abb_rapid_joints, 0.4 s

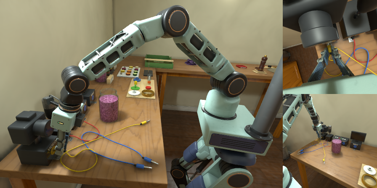R joints -23 49 12 76 -22 42 37, 625 315 51, 28 5 -96, 14 -99 -1, 13. Torso joints 377. Base. Camera 278 697 489, 15 -89 -42, -98 -19 6
MoveAbsJ [-23.0,48.5,12.1,76.4,-22.3,41.9,36.7], vmax, fine, tool0;
g_MoveTo 12.6;
Set_torso [377.0];
Set_base [0.0,0.0,0.0];

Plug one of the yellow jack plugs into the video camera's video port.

MoveAbsJ [-22.6,51.4,12.2,71.1,-22.3,43.5,35.1], vmax, fine, tool0;
g_MoveTo 0.0;
Set_base [0.1,0.1,0.0];
